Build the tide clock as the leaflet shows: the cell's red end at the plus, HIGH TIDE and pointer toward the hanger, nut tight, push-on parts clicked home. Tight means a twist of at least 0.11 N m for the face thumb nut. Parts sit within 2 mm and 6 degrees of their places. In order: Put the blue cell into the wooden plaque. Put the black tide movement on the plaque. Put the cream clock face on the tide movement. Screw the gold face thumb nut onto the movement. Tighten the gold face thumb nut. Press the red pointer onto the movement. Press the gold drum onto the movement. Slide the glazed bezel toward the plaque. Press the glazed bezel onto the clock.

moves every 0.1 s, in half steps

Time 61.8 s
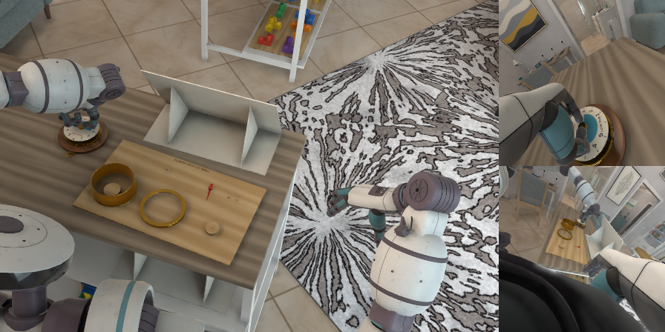C549 R580765430499600501426499568119t521486652i530630654m506630654e572790345 L381811548496600499600504497004t524460634i527428636m509445578e335720471

L496502500501602498500e378512481
L497502503501600498500e368532479
L497502503501600498500e370540476
L499502504501600498500
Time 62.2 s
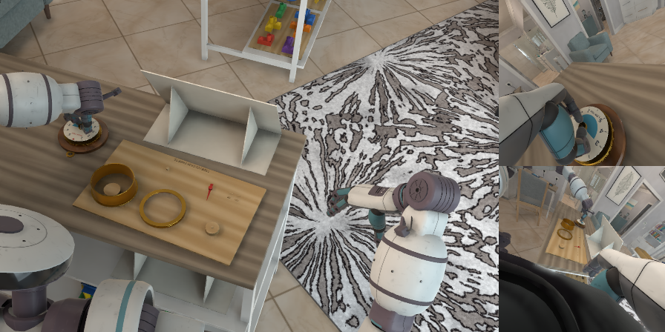C549 R580765430499600501426499568119t521486652i530630654m506630654e572790345 L380810549496600501569504428004t525460634i527428636m509445578e312724467

L499502504501602496500
L499502504501602496500e391520454
L499502502500600496500
L499502502500596496500e414524457
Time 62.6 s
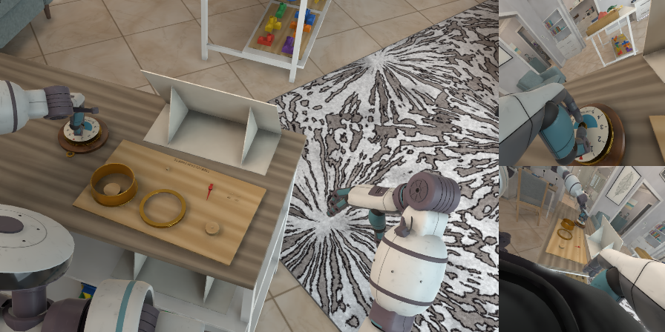C549 R580765430499600501426499568119t521486652i530630654m506630654e572790345 L380810549498600503506503400004t525460634i527428636m509445578e291729459

L499502502500590496500
L499502502501580496500
L501502503501570496500e462528482
L501502503500566496500
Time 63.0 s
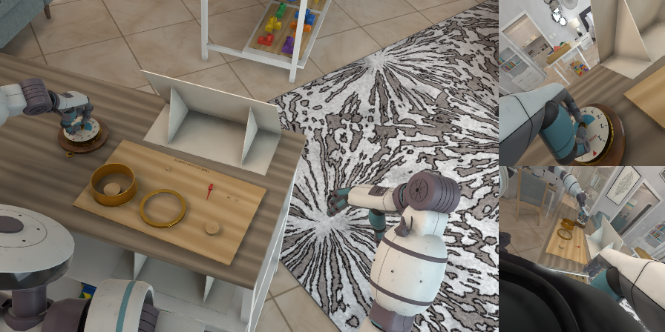C549 R580765430499600501426499568119t521486652i530630654m506630654e572790345 L381810550501600504454504411004t525460634i527428636m509445578e280734454

L502500501499564497500
L502500501499564497500e481564503
Re500502500 L502500501499562497500e489580511
L502502501499564497500
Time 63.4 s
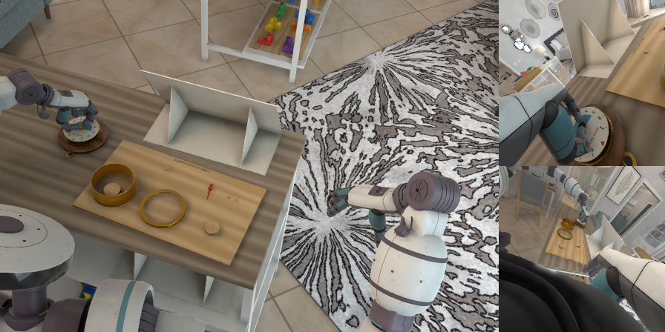C549 R580765430499600501426499568119t521486652i530630654m506630654e572790345 L381810550503600503421504439004t525460634i527428636m509445578e277745455

L502500501498568499500
L504500500498572499500
L504500500498580499500e551550540
L504500500498590499500
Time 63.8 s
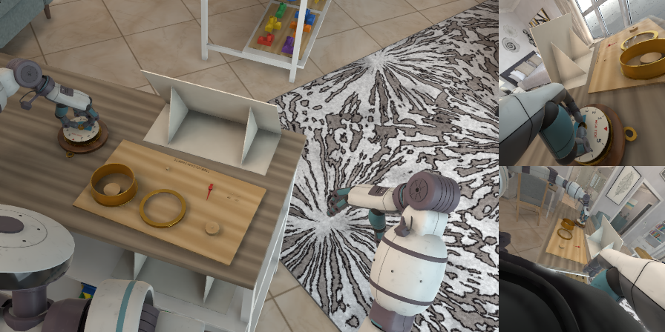C549 R580765430499600501426499568119t521486652i530630654m506630654e572790345 L381810550504600501401504488004t525460634i527428636m509445578e283757460

L504500500498598499500e595528558
L505500498497600501500
L505498498499602504500
L505500498499602504500e635488550
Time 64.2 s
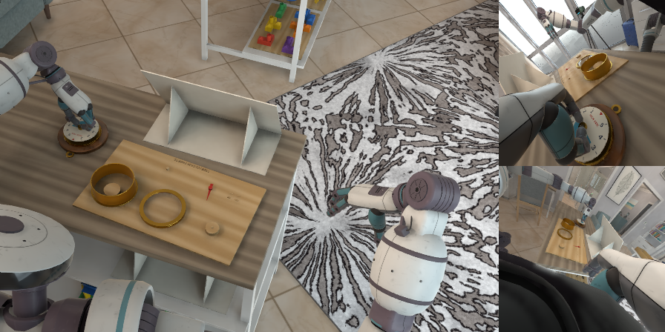C549 R580765431500600500426499568119t521486652i530630654m506630654e572790345 L382811549505600499416505554004t525460634i527428636m509445578e302762471

L505498498499602504500
L503496497498600506500e642478538
L504500495498590506500e623470526
L503498497500570506500e592444511
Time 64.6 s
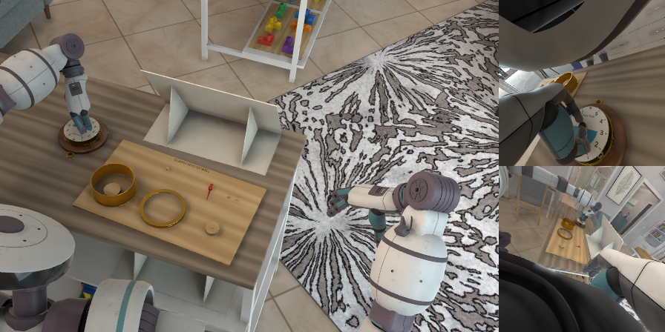C549 R580765431500600500426499568119t521486652i530630654m506630654e572790345 L382811548504600496466505594004t525460634i527428636m509445578e327758479

L501498498500554504500e577424503
L498498499500548504500e575424500
L498496499500548504500t500493497i501506497e575426496
Re500500500 L498496499502550505500t500498499i500501499e570434492
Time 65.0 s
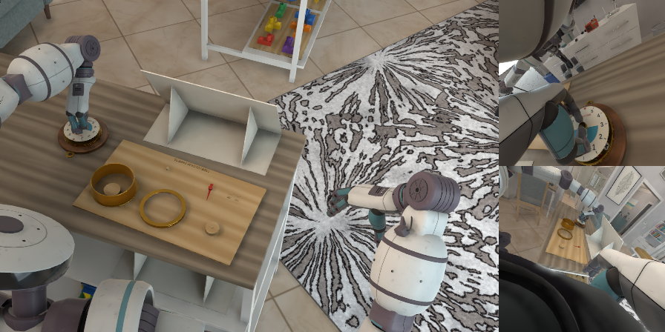C549 R580765430500600500426499568119t521486652i530630654m506630654e572789345 L383811548502600495500505600004t525460634i527428636m509445578e341744479

L498496499502546505500t500501500i500499500e557448493
L498496499501528503500
Lt500502500i500499500
Lt500503500i499495500m500501504
